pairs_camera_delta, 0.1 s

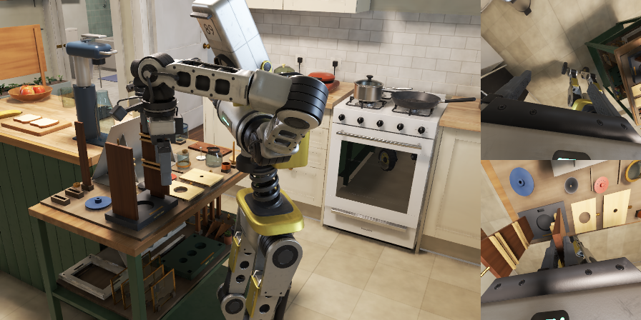R -328 -113 1556, 1 93 37, 50 -33 80, 12. L -165 16 940, -1 92 39, -26 -37 89, 110. Base. Camera 804, 1 -92 -38

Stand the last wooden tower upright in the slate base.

R: position x=+0 y=+5 z=+2 rotation rx=-0.1 ry=+0.1 rz=-0.2 grip=-11 | L: position x=+0 y=+0 z=+0 | base forward=+0 left=+0 turn_left=+0.0
